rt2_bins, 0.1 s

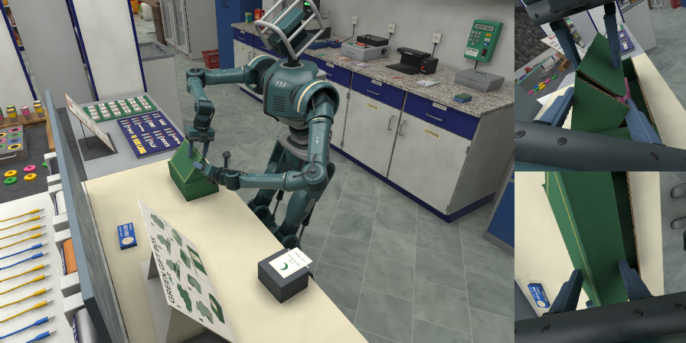R 480 -21 159, 25 -1 -97, -97 1 -25, 54. L 482 43 130, 21 -96 -19, -75 -3 -66, 71. Base. Camera 885 1241 906, -41 -74 -54, -87 49 -1

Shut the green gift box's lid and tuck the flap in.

0 130 128 127 128 128 127 148 128 128 128 128 128 128 99 128 128 128
